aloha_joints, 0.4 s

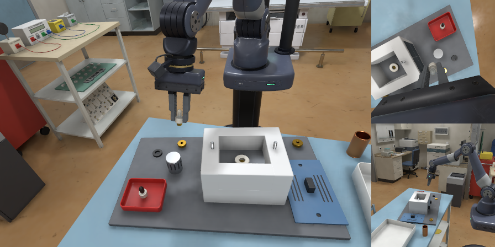R joints 17 39 73 0 54 -15, 597 -168 997, 24 -8 -97, -4 -100 7, 20. Torso joints 507. Base. Camera 1026 -7 1345, -73 -25 -63, -23 97 -12
[0.302, 0.676, 1.270, -0.003, 0.944, -0.264, 0.19, 0.507, 0.000, 0.000, 0.000]

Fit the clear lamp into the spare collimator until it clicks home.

[0.120, 0.723, 1.177, 0.002, 1.091, -0.180, 0.09, 0.507, 0.000, 0.000, 0.000]
